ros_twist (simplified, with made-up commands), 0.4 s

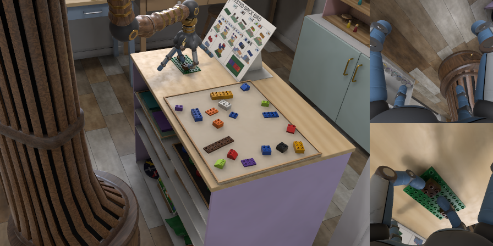R 667 -209 810, 0 0 -100, 52 86 0, 41, tips 0 -30 163, 146 0 158, 0 31 163, -146 0 158. L 429 493 640, 0 0 -100, 85 -53 0, 195, tips 0 110 179, 110 0 179, 0 -110 179, -110 0 179. Base. Camera -848 -930 1787, 71 33 -62, 46 -89 5

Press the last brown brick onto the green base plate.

right_twist: {linear: {x: 0.000, y: -0.001, z: -0.010}, angular: {x: 0.00, y: -0.02, z: 0.02}}
right_gripper: {position: 0.039}
right_thumb: {thumb_x: 0.000, thumb_y: 0.003, thumb_z: 0.000}
right_index: {index_x: 0.001, index_y: 0.000, index_z: -0.005}
right_middle: {middle_x: 0.000, middle_y: 0.000, middle_z: 0.000}
right_ring: {ring_x: 0.000, ring_y: 0.000, ring_z: -0.003}
left_twist: {linear: {x: 0.000, y: 0.000, z: 0.000}, angular: {x: 0.00, y: 0.00, z: 0.00}}
left_gripper: {position: 0.195}
left_thumb: {thumb_x: 0.000, thumb_y: 0.000, thumb_z: 0.000}
left_index: {index_x: 0.000, index_y: 0.000, index_z: 0.000}
left_middle: {middle_x: 0.000, middle_y: 0.000, middle_z: 0.000}
left_ring: {ring_x: 0.000, ring_y: 0.000, ring_z: 0.000}
cmd_vel: {linear: {x: 0.000, y: 0.000}, angular: {z: 0.000}}
